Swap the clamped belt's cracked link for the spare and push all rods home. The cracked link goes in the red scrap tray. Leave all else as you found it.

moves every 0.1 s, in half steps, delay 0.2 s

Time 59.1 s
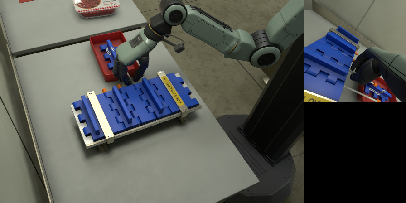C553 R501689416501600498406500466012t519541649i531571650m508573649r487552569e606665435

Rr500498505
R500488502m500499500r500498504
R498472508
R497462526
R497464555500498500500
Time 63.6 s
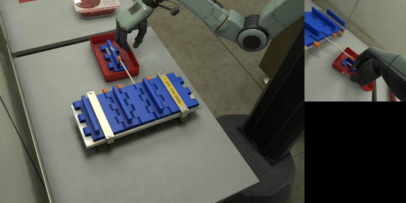C553 R496689458500600499410500457014t519540649i531573650m508573650r487548579e597660451

R477502473
R493500472
R505500473
R512498472
R517498465
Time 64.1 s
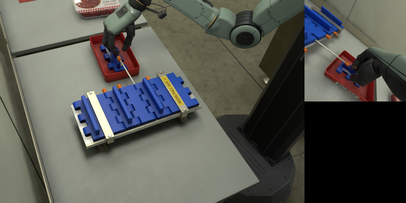C553 R488690452500600500410500457014t519540649i531573650m508573650r487548579e593658449

R523496456
R527496446
R528496440i500500501
R531498435
R534504429
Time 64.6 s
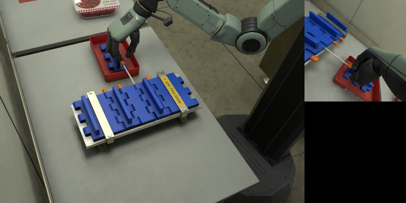C553 R493689442500600500409500458014t519540649i531573649m508573650r487548579e598661445

R534504429
R533506433i502503501
R527506446
R520506461
R513504474i502502500
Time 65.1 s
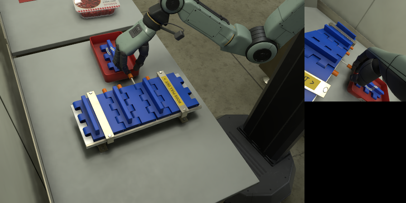C553 R501688425499600501409499458014t519540649i530571650m508573650r487548579e607665438

R510504482
R506504489i501502500
R506504491
hold
hold
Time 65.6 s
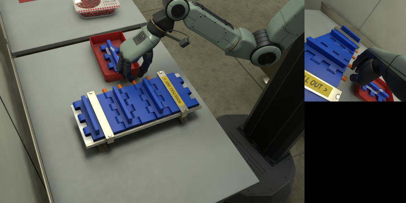C553 R503689420499600500409500458014t519540649i531572650m508573650r487548579e608665437

R496500509t500498500i501504501m500502500
R484492528t500495500i501508501m500505500
R471472535t500491500i500511500m500509500
R461448533t500490500i499509499m500510500
R459432522t500489500i499509499m500511500
